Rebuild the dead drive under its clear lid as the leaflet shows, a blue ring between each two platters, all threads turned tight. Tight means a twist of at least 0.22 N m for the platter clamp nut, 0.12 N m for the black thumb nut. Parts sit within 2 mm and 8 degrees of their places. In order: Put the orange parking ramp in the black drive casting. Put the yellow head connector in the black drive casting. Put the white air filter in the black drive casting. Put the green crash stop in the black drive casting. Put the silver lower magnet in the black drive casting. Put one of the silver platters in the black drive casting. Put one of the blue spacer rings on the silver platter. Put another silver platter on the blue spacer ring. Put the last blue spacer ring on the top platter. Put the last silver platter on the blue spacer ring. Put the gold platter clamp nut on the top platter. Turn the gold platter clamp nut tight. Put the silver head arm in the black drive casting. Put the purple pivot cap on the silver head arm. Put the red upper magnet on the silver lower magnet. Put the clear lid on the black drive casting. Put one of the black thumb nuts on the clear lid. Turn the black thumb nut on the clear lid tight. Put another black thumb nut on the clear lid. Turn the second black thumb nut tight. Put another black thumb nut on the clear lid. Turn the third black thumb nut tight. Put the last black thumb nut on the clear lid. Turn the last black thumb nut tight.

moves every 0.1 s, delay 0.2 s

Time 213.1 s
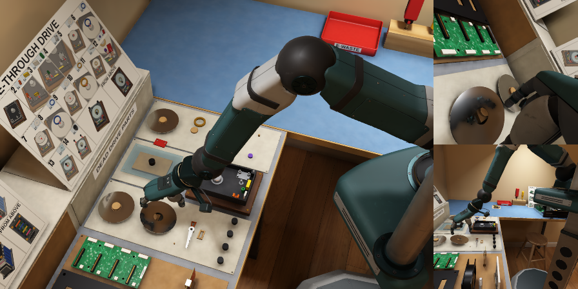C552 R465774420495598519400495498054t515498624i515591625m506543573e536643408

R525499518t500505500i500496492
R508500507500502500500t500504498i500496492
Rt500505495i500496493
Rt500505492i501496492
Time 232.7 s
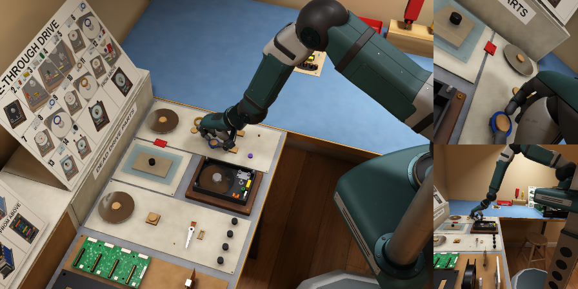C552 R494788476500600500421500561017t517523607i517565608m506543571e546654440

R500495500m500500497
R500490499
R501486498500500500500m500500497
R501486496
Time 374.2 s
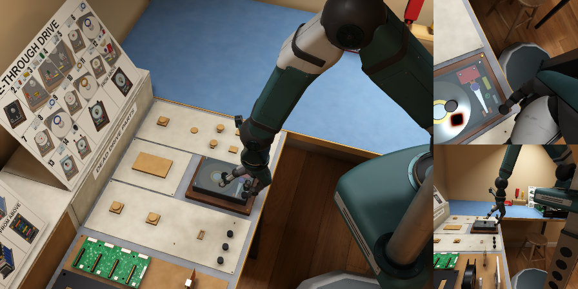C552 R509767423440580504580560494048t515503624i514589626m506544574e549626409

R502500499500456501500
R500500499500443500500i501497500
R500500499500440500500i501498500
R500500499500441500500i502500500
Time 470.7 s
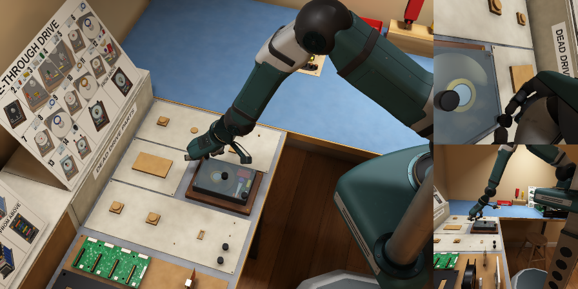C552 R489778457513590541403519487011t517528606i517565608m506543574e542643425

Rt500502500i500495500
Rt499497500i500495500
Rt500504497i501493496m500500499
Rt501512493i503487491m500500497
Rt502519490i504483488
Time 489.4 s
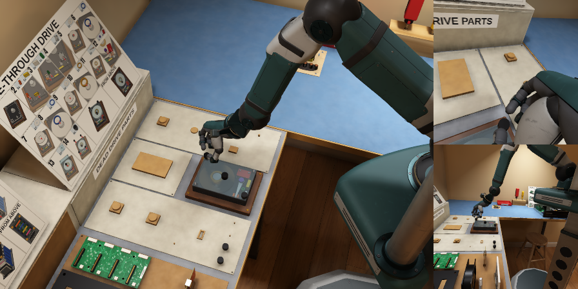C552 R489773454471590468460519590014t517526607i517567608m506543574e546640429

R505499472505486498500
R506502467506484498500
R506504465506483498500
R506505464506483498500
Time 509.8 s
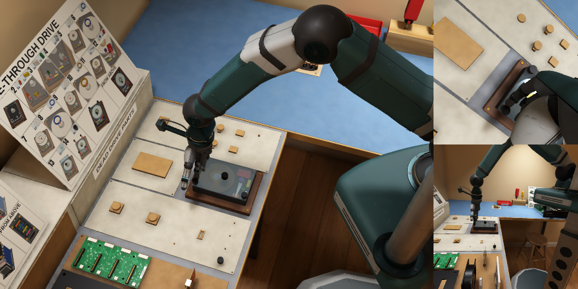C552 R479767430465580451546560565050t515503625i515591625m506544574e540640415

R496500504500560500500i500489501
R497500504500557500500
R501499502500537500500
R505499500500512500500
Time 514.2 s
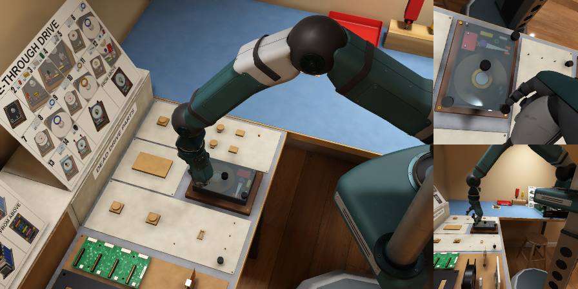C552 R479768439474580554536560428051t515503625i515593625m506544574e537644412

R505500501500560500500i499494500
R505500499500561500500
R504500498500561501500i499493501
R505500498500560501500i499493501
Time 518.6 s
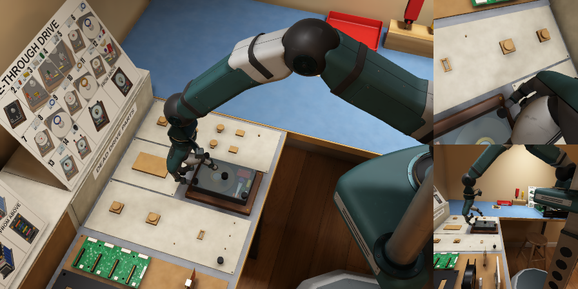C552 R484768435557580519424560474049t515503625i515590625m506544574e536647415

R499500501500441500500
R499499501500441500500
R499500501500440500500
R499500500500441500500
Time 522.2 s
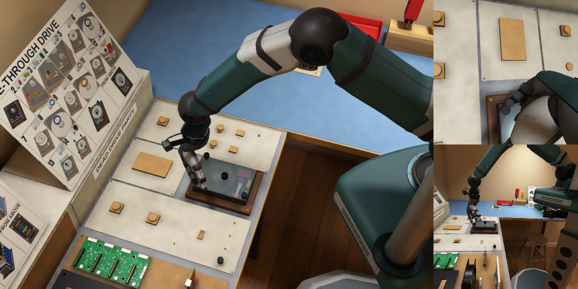C552 R482768429513580441482560578050t515503625i515591625m506544574e539642417

R496500499500560500500
R496500500500560499500
R496500501500561499500
R497500502500561500500
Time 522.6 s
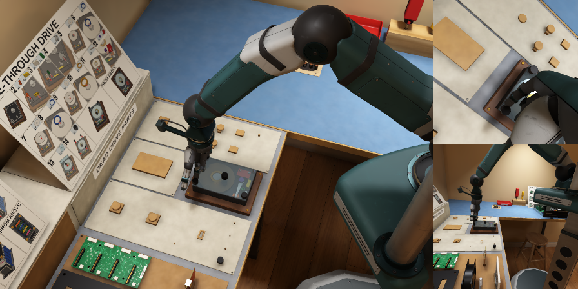C552 R478768430465580451545560565050t515503625i516591625m506544574e540640415

R497500503500561500500
R498500503500557500500
R501500502500537500500i498490501
R505500500500512500500i498490500
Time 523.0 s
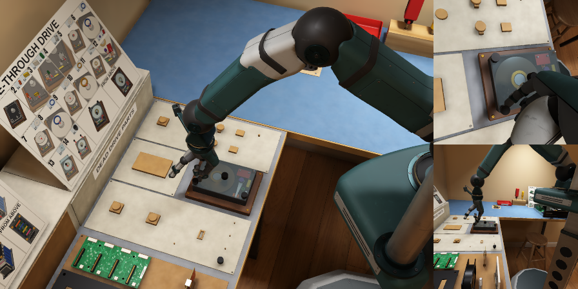C552 R477768434440580493579560509049t515503625i516591625m506544574e539640413

R504500499500480500500
R502500499500456501500
R500500499500444501500i500497500
R500500499500441500500i501499500
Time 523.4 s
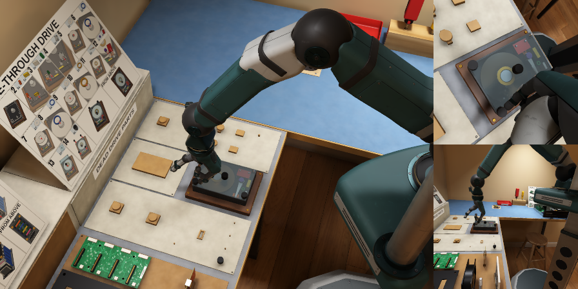C552 R478768434441580494580560508046t515503625i514584625m506544574e540640414

R500500499500440500500i502500501
R501500499500440500500i502501501
R501500499500440501500i501501500
R502500499500441500500i501502500
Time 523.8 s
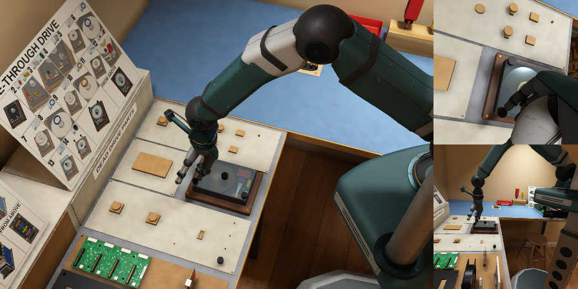C552 R480768432465580451548560564047t515503625i514585626m506544574e540641417

R502500500500440500500
R502500500500440500500i500503500
R502500500500440500500
R502500500500441500500
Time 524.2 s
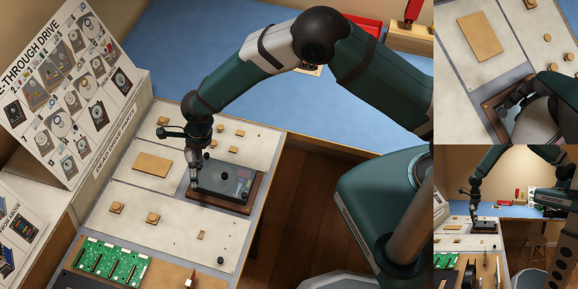C552 R482768431513580441484560578048t515503625i516588626m506544574e539644418

R501500501500441500500
R501500502500440500500i500501500
R501500502500440500500
R501499501500441500500
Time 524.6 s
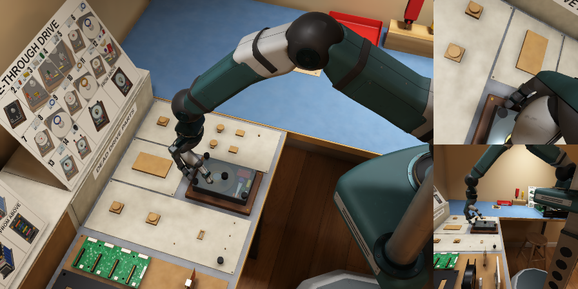C552 R484768432552580470431560540049t515503625i515589626m506544574e537647418

R500499501500441500500
R500500502500440500500
R500500502500440500500
R500500501500440500500
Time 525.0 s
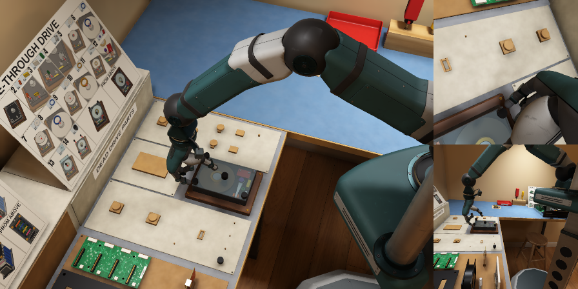C552 R484768435557580519424560475049t515503625i515590626m506544574e536647415

R499499501500441500500
R498500501500441500500
R498500501500440500500
R499500500500440500500
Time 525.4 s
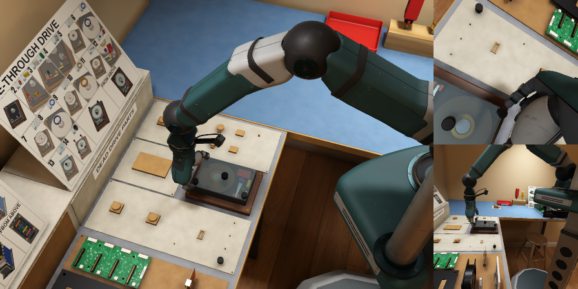C552 R483768437523580556469560427049t515503625i515590626m506544574e536645413

R499499500500440500500
R499500500500441500500
R499500499500441500500
R499500499500444500500
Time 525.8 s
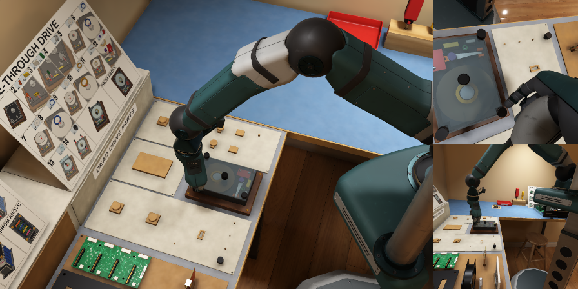C552 R480768437474580554534560428049t515503625i515590626m506544574e538642411

R500500499500463499500
hold
R499500500500498500500
hold
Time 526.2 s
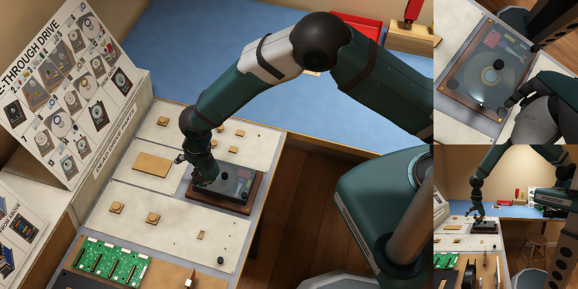C552 R479768436447580528571560463049t515503625i515590626m506544574e539641412

hold
R497500502
R493500504500504500500
R496500505500524500500
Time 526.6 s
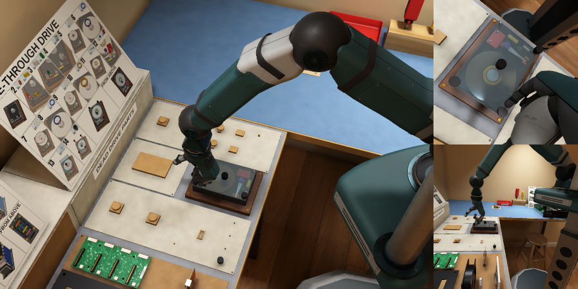C552 R478768436447580528571560463049t515503625i515590626m506544574e538641412

R500500505500545500500
R502500505500557501500i500497500
R503500504500560501500i499496500
R504500503500561501500i499495500
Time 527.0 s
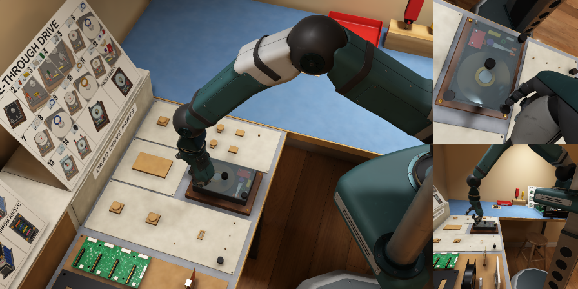C552 R479768438468580551543560433051t515503625i516593625m506544574e537643412

R505500502500560500500i499494500
R505500500500560500500
R505500499500561501500i499493500
R505500499501561501500
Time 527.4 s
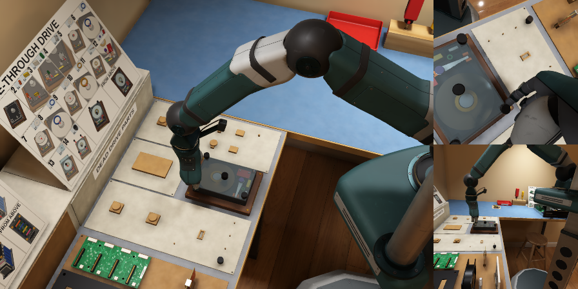C552 R483768439517580558479560423050t515503625i515593625m506544574e536646414

R505500498500560501500
R504500497500561500500i499493501
R503499496500560500500
R502499495500560500500i500492501
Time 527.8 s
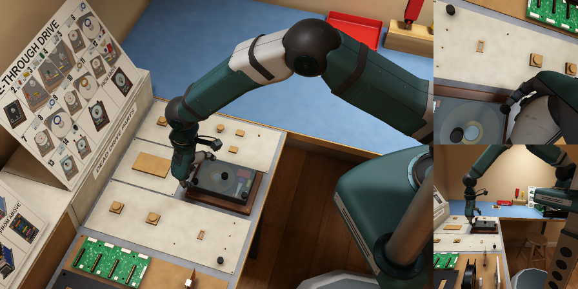C552 R486768436554580526428560465050t515503625i515592625m506544574e536646416

R502500495500560500500i500492501
R501500495500561500500i500491501
R500500495500561500500
R499500495500560500500
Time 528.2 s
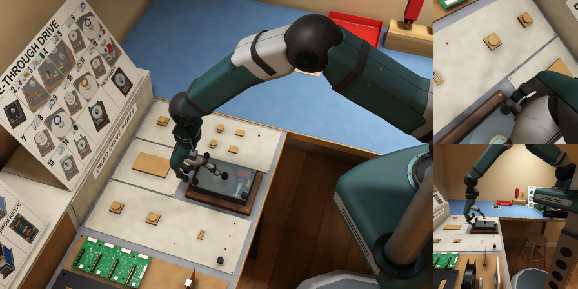C552 R486768432556580477426560531050t515503625i515592625m506544574e538645417

R498500495500561500500i500491500
R497500496500561500500
R497500497500560499500
R496500498500560499500
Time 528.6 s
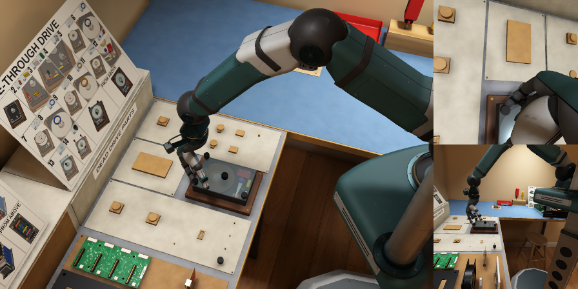C552 R483768429519580443473560576050t515503625i515591625m506544574e539643417

R496499499500560499500i499491501
R496500500500561500500
R496500501500561500500
R497500501500560499500i498490500
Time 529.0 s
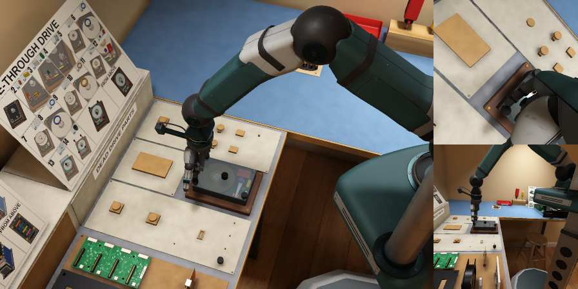C552 R479768430470580448539560570050t515503625i516591625m506544574e540641416

R497500502500560499500
R497500503500560500500
R498500503500557500500
R502499501500537500500i499490501
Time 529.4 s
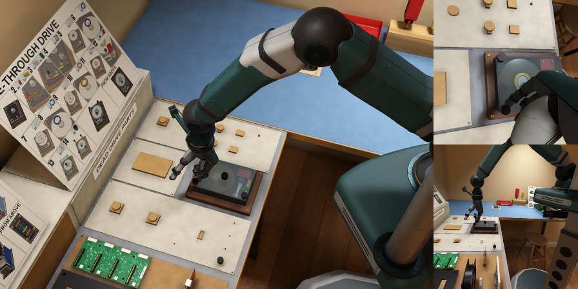C552 R477768433441580487578560517049t515503625i515591625m506544574e539641414

R505499500500516500500
R504499500
Ri501494500
R500500500i501497500
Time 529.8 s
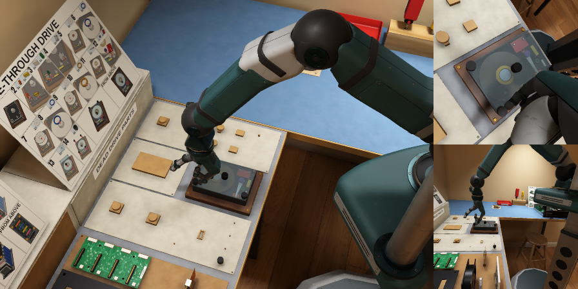C552 R478768434440580507580560491046t515503625i514585626m506544574e539640413

Ri501498500
Ri501500500
Ri501501500
Ri501501500
Ri501502500
hold
Ri500503499
hold
R500500500500493500500
R501500499500472500500i500502500
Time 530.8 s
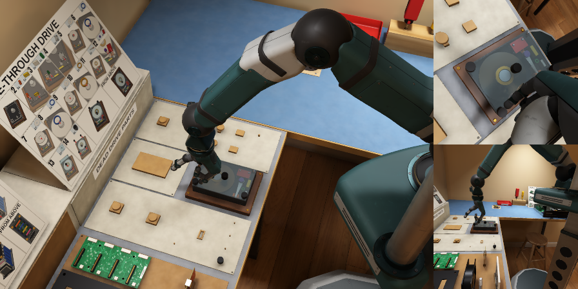C552 R478768434440580507579560491048t515503625i515588625m506544574e539640413

R501500499500452500500
R501500499500442500500
R501500499500441500500
R501500499500440500500
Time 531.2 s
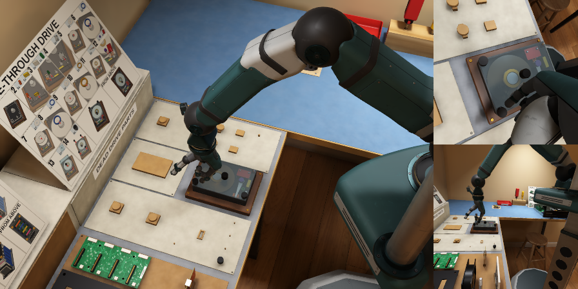C552 R479768433443580480575560527049t515503625i515591625m506544574e540640415

R502499499500440500500
R502499499500440501500
R502500499500441500500
R501500500500441500500
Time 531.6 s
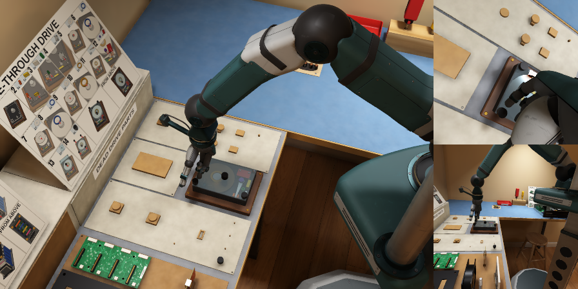C552 R480768431478580444530560574049t515503625i515591625m506544574e540641418

R501500500500441500500
R502500501500440500500
R502500501500440500500
R501500501500441500500
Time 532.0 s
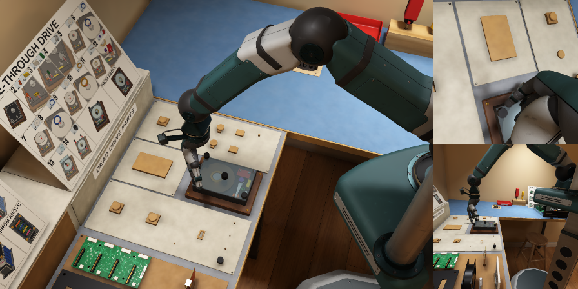C552 R483768431527580446464560571049t515503625i515591625m506544574e539645418

R501500501500441500500
R501500501500441500500
R501499501500441500500
R501499502500441500500
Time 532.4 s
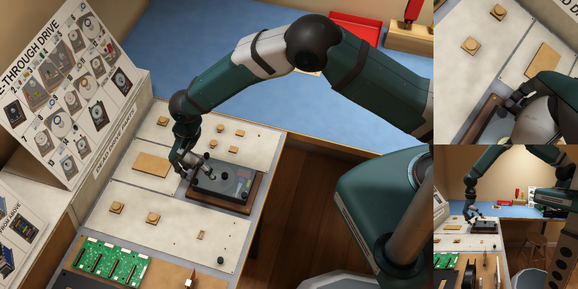C552 R485768433558580484423560521049t515503625i515591625m506544574e537647417

R500500502500440500500
R499500501500440500500
R499500501500440500500
R499500501500441500500
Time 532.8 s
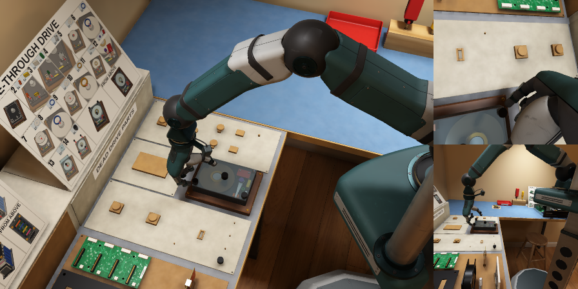C552 R484768436550580533433560456049t515503625i515591625m506544574e536647414

R499500501500441500500
R499500500500440500500
R499499500500440500500
R498499500500441500500
